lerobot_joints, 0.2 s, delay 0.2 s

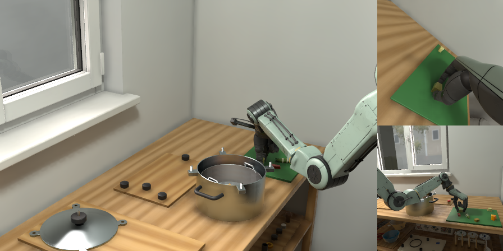R joints 13 25 83 -31 -87 54, 668 -235 810, 0 0 -100, 31 -95 0, 10, tips 20 35 149, 21 76 150, 8 52 86, -13 48 77. Torso joints 604. Base. Camera -448 1210 1662, 67 -64 -37, -68 -73 2
{"j1.pos": 13.2, "j2.pos": 25.5, "j3.pos": 82.9, "j4.pos": -30.9, "j5.pos": -87.4, "j6.pos": 54.1, "grip.pos": 9, "thumb_x.pos": 19.5, "thumb_y.pos": 34.6, "thumb_z.pos": 148.6, "index_x.pos": 20.7, "index_y.pos": 76.1, "index_z.pos": 150.1, "middle_x.pos": 8.3, "middle_y.pos": 52.1, "middle_z.pos": 86.3, "ring_x.pos": -13.3, "ring_y.pos": 48.3, "ring_z.pos": 76.5, "t1.pos": 603.9, "forward.pos": 0.0, "left.pos": 0.0, "turn_left.pos": 0.0}

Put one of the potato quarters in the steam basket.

{"j1.pos": 13.2, "j2.pos": 25.7, "j3.pos": 84.5, "j4.pos": -30.7, "j5.pos": -88.8, "j6.pos": 52.8, "grip.pos": 0, "thumb_x.pos": 20.7, "thumb_y.pos": 44.7, "thumb_z.pos": 146.1, "index_x.pos": 22.6, "index_y.pos": 65.3, "index_z.pos": 147.2, "middle_x.pos": 8.3, "middle_y.pos": 52.4, "middle_z.pos": 80.1, "ring_x.pos": -13.3, "ring_y.pos": 49.4, "ring_z.pos": 71.4, "t1.pos": 603.9, "forward.pos": 0.1, "left.pos": 0.0, "turn_left.pos": 0.0}
